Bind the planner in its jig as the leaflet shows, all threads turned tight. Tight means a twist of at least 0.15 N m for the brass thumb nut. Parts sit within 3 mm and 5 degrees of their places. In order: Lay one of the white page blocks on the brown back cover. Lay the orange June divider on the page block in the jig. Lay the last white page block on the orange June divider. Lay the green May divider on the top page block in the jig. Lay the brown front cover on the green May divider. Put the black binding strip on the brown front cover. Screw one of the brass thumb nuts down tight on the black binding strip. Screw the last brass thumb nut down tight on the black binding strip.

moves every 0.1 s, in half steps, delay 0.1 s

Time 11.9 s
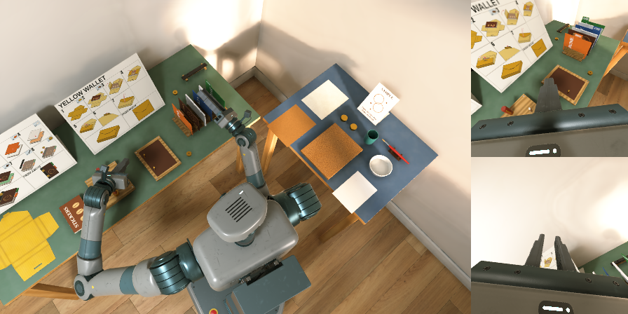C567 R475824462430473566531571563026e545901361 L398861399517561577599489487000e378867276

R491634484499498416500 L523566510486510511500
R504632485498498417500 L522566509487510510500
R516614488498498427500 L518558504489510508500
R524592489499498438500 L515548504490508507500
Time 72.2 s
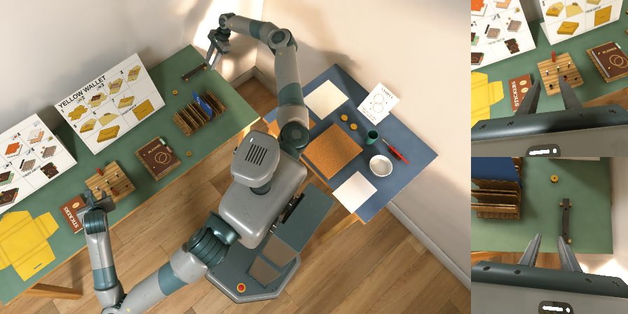C567 R475890543466591475443501582040e559798500 L372862359470577556588500547044e410854251

B510482527
B504492512
hold
hold
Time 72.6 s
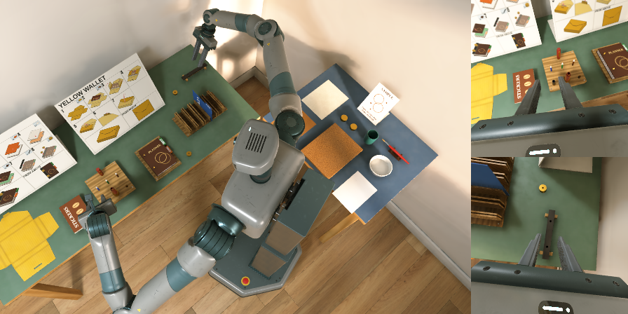C567 R463890546468591473438501578040e546798511 L372862355466577554585500553044e419854249

hold
R500502500
hold
hold
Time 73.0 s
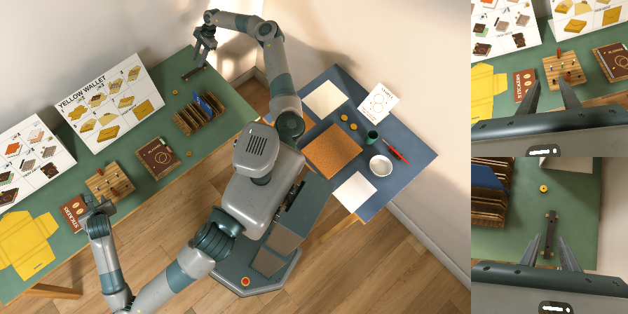C567 R463889545467591473438501578040e546798511 L372862355466577554585500553044e419854249

hold
hold
hold
hold
R492518493
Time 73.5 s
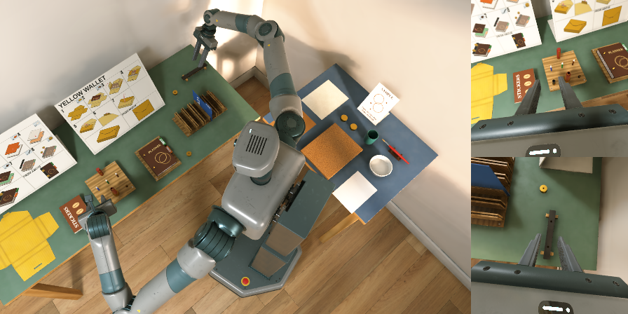C567 R463889545467591473438501578040e546798511 L372862355466577554585500553044e419854250

R485538486
R480554480
R480554480
R482548483501500502500
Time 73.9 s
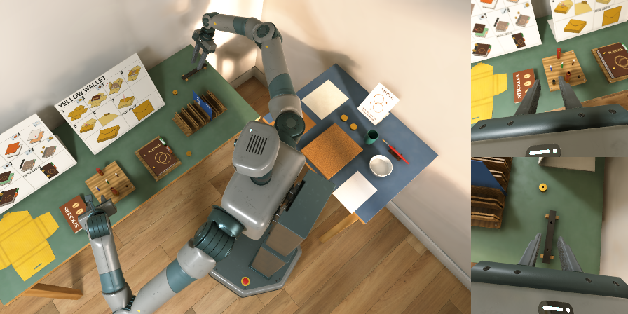C567 R461894544468591473438501578040e543801511 L372862355466577554585500553044e419854250

R485538486
R491524492
R496510495
R500502497
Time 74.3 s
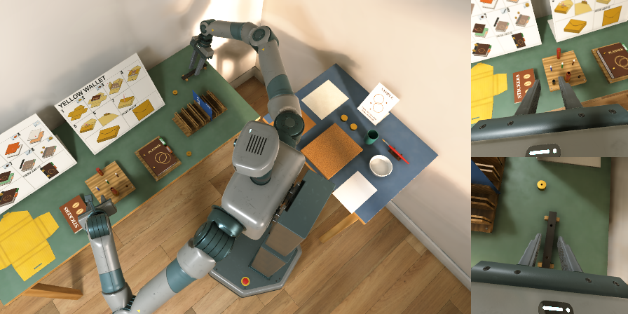C567 R458902541467591473438500578040e541805510 L372862355466577554585500553044e419854250

hold
hold
R502498499500500500460
hold
hold
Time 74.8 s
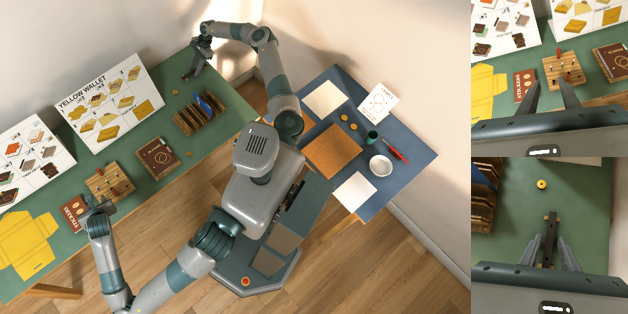C567 R458903541467591474438500578032e540805510 L372862355466577554585500553044e419854250

hold
R500482497
R500458497
R500424497
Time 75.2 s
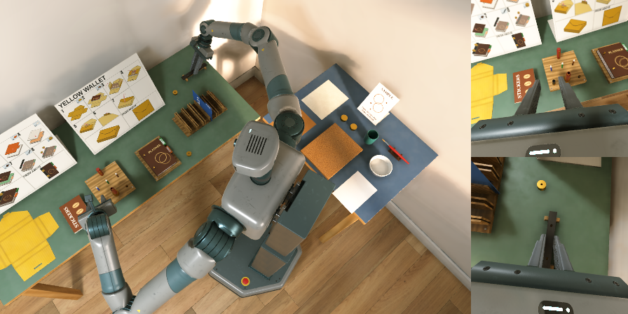C567 R458902541467591473438500578019e540805510 L372862355466577554585500553044e419854250

R502396496500502500500e521438504 Le498500504
R497382480500506500500
R488382457500514500500
R477402430499522498500e546444501
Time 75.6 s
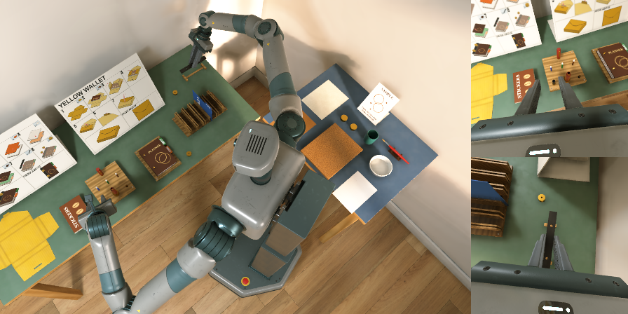C567 R458887541466591474439500579019e545796511 L372862355466577554585500553044e419854250

R466430408500530500500
R461456392500536500500e530472500
R457472382498540501500e519476498
R456480378498542501500e506484498
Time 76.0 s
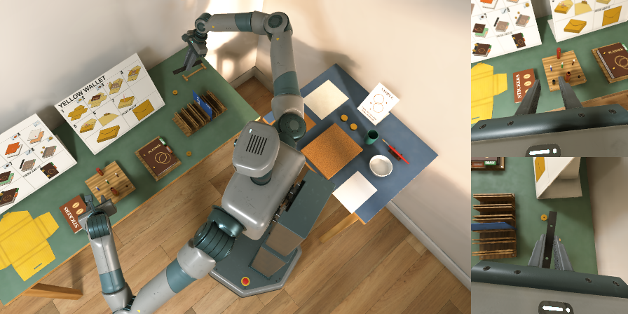C567 R451874525463591482455499589019e553786511 L372862355466577554585500553044e419854250

R456482378498542501500e488480497
R456484378498542501500e475486496
R456484378498542501500e458480494
R458490377498542501500e437476489
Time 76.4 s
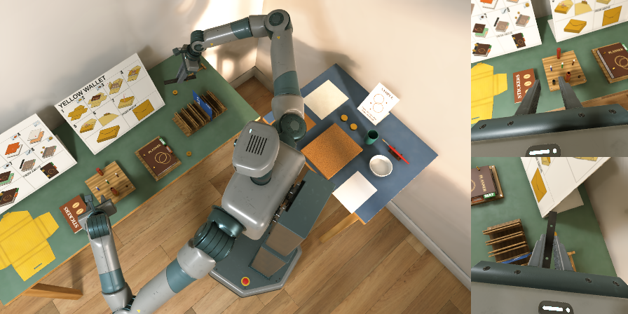C567 R445871507459591490475499597019e553783510 L372862355466577554585500553044e419854250

R456494378498542501500e425470486
R457500380498542501500e404472479
R460504380498542501500
R460510380498542501500
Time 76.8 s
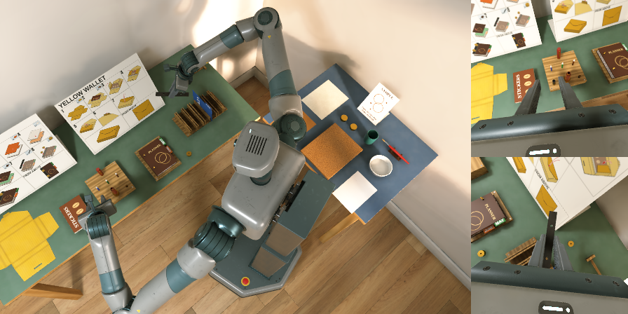C567 R437870486458591500499500600019e541778508 L372862355466577554585500553044e419854250

R460514380498542501500
R460518380498542501500e369506455
R461522382500542500500e361510444
R461526382500542500500e359516435
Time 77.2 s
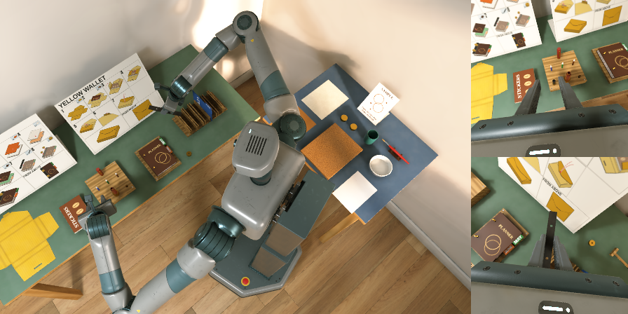C567 R429873463459591511526500597019e522777503 L372862355466577554585500553044e419854250

R463532383500542500500e361526427
R463534383498542501500e362536416
R464536385500540503500e369540408
R464536385501540502500e375542399
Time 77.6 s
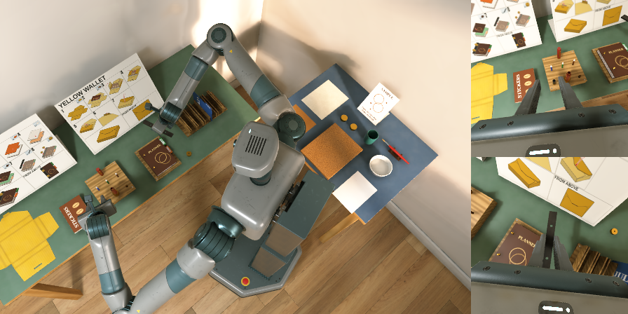C567 R422879443464591521549500587019e498781491 L372862355466577554585500553044e419854250

R465536386501540502500e381546391
R465536386500540500500e393550390
R467536390498538501500e404550385
R475540409498530501500
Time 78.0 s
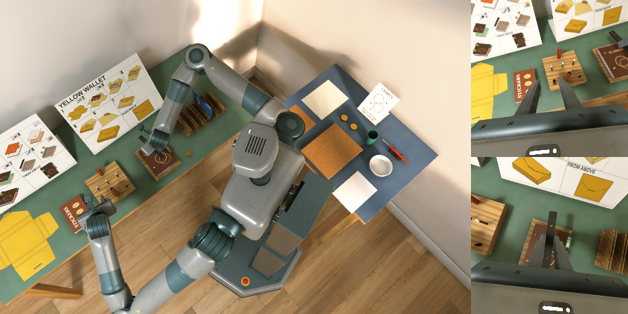C567 R416885426469591528566499575019e477788473 L372862354466577554585500553044e419854250

R485544439500520503500
R493538470
R500524490500504500500
hold
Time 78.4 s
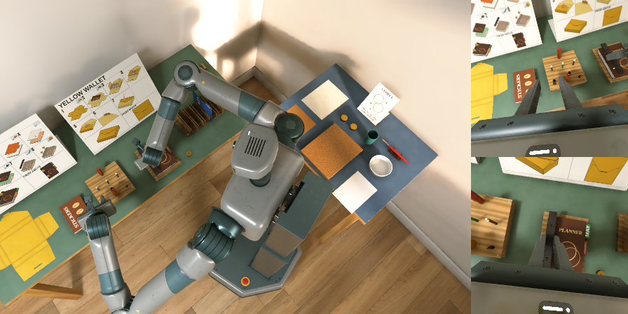C567 R412893413472590533576500565019e467796460 L372862354466577554585500553044e418855250

hold
hold
hold
hold
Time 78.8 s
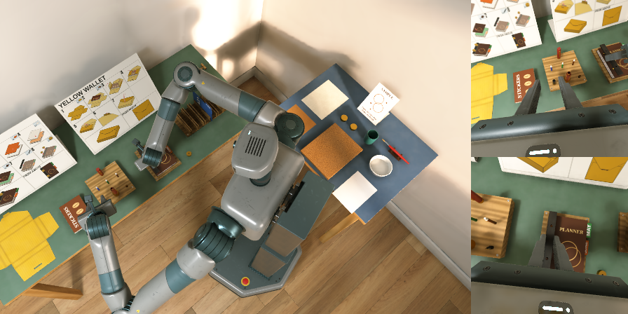C567 R412893413473591533577500564019e466797459 L372862355466577554585500553044e418855250

R504498502
R505498504
hold
hold
hold
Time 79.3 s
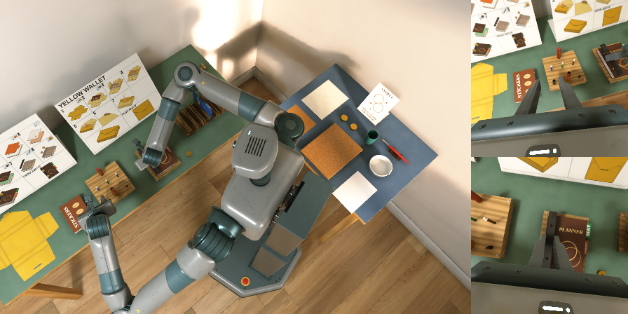C567 R412893414473591533577500564019e467797460 L372862355466577554585500553044e418855250

hold
R503502500
R504504502500502503500
R504506502
R504506502
R503508500
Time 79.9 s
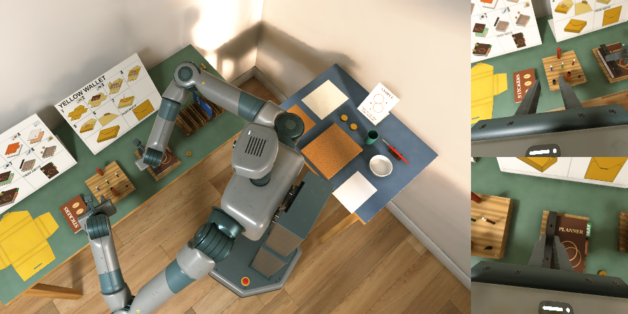C567 R412894414473591533577500564019e467797460 L372862355466577554585500553044e418855250

R503510500
R502512499
R503512500
R503510500
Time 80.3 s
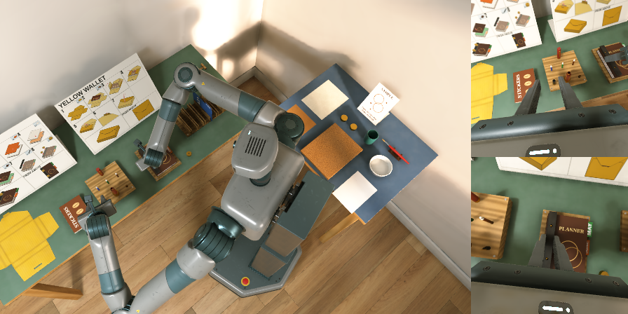C567 R412896414473590533577500564019e467799460 L372862355466577554585500553044e418855250

hold
hold
hold
R503498500499500498513
hold
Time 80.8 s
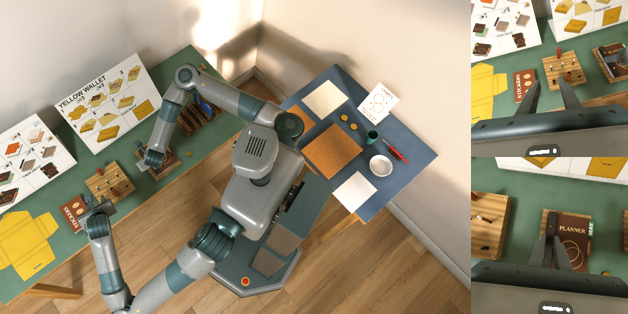C567 R412897414472590533577501564019e466800460 L372862355466577554585500553044e418855250

hold
R503494500
R506474495
R511452492500498500512
